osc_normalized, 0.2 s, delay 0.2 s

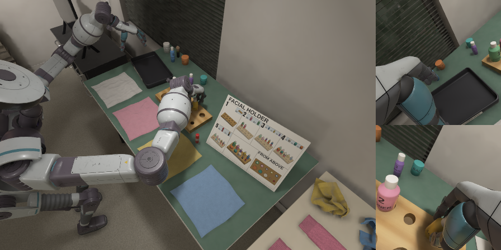R 914 1 81, 0 0 -100, 96 26 0, 26, tips 21 32 153, 30 78 155, 6 79 154. L 709 459 241, 0 0 -100, -100 0 0, 119, tips 22 14 152, 30 -130 154, 6 -130 154. Base. Camera 506 -806 1054, 25 55 -80, 91 -42 -1

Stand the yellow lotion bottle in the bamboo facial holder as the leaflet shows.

[0.000, 0.000, 0.000, 0.000, 0.000, 0.000, 0.55, -0.011, -0.099, 0.023, 0.008, 0.065, 0.019, -0.003, 0.025, 0.006, 0.000, 0.000, 0.000, 0.000, 0.000, 0.000, -1.00, 0.000, 0.000, 0.000, 0.000, 0.000, 0.000, 0.000, 0.000, 0.000, 0.000, 0.000, 0.000]
